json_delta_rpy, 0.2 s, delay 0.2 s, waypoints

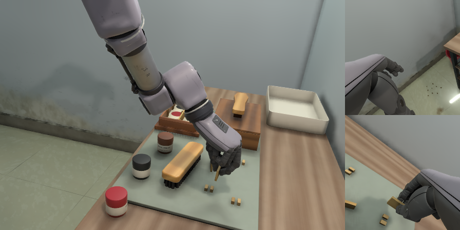R 66 -577 85, 0 0 -100, 1 -100 0, 0, tips 14 40 124, 21 54 125, 5 54 125, -12 42 56, -28 40 51. L 622 -12 218, 0 0 -100, -100 0 0, 96, tips 15 12 123, 26 -105 124, 5 -106 125, -16 -106 122, -40 -102 103. Base. Camera -520 -649 479, 86 29 -42, 35 -93 7

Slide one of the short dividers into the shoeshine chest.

{"right": {"position": {"x": 54.1, "y": 31.9, "z": 7.5}, "rotation": {"roll": -0.5, "pitch": -0.6, "yaw": 13.0}, "thumb": {"thumb_x": 2.5, "thumb_y": 20.2, "thumb_z": -8.1}, "index": {"index_x": -1.0, "index_y": -11.5, "index_z": -4.9}, "middle": {"middle_x": 0.0, "middle_y": -8.4, "middle_z": -4.6}, "ring": {"ring_x": 0.2, "ring_y": -0.4, "ring_z": 0.7}, "little": {"little_x": 0.3, "little_y": -0.3, "little_z": 0.7}}, "left": {"position": {"x": 0.3, "y": 0.0, "z": 0.2}}, "base": {"forward": -0.2, "left": -0.4, "turn_left": 0.1}}
